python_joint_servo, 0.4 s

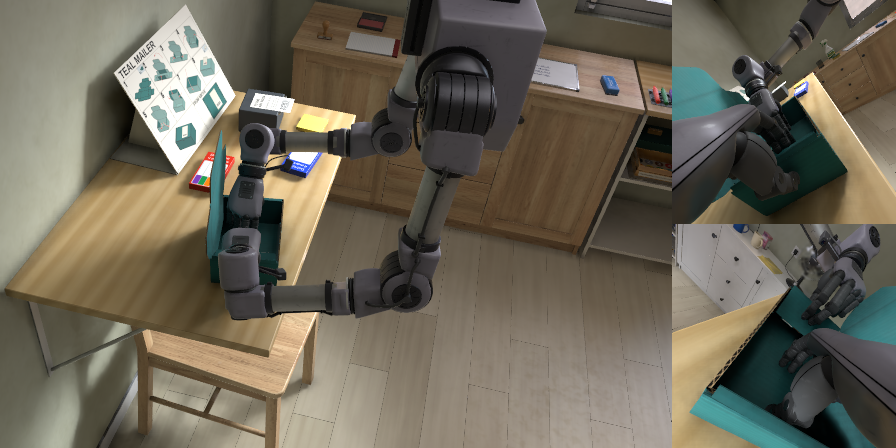R joints 4 -3 80 -145 82 83, 399 -49 998, 7 1 -100, -1 100 0, 56, tips 15 12 125, 24 82 125, 5 83 125, -11 40 65, -27 38 59. L joints 0 9 80 -112 81 83, 377 90 1042, 3 -35 -94, -9 93 -35, 36, tips 15 -23 124, 23 -74 125, 5 -73 125, -11 -40 63, -27 -38 57. Torso joints 739. Base. Camera 232 1193 2133, -2 -76 -66, -99 -6 10
right.servo_j([0.067, -0.045, 1.389, -2.529, 1.426, 1.456])
right.gripper.move(0.056)
right.move_thumb(0.015, 0.012, 0.125)
right.move_index(0.024, 0.082, 0.125)
right.move_middle(0.005, 0.083, 0.125)
right.move_ring(-0.011, 0.040, 0.065)
right.move_little(-0.027, 0.038, 0.059)
left.servo_j([-0.008, 0.155, 1.394, -1.962, 1.419, 1.454])
left.gripper.move(0.036)
left.move_thumb(0.015, -0.023, 0.124)
left.move_index(0.023, -0.074, 0.125)
left.move_middle(0.005, -0.073, 0.125)
left.move_ring(-0.011, -0.040, 0.063)
left.move_little(-0.027, -0.038, 0.057)
torso.move(0.739)
base.move(0.000, 0.000, 0.000)

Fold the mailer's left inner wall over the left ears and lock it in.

right.servo_j([0.062, -0.042, 1.367, -2.531, 1.402, 1.441])
right.gripper.move(0.055)
right.move_index(0.024, 0.081, 0.125)
right.move_middle(0.005, 0.082, 0.125)
left.servo_j([-0.014, 0.163, 1.378, -1.946, 1.411, 1.431])
left.gripper.move(0.016)
left.move_thumb(0.015, -0.028, 0.124)
left.move_index(0.023, -0.071, 0.125)
left.move_middle(0.005, -0.069, 0.124)
torso.move(0.738)
